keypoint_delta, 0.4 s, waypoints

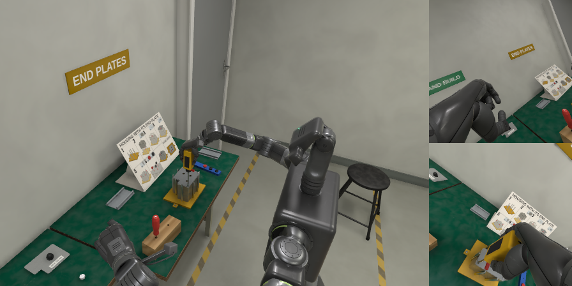R -64 864 1173, -4 100 -3, -92 -2 38, 35, tips 15 22 124, 20 72 125, 4 73 126, -13 67 122, -28 68 109. L -215 691 562, -22 75 62, 59 61 -53, 7, tips 18 -31 106, 18 -63 108, 6 -44 74, -10 -40 66, -21 -39 60. Base. Camera 1138, 4 54 84, 100 -7 0

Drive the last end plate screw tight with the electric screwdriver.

R501508499486500506514501494t500541483i500474491m500487496r501493498l500500500 L501500499500500500500500500t500500500i500501500m500500500r500501499l500500500 B500500500
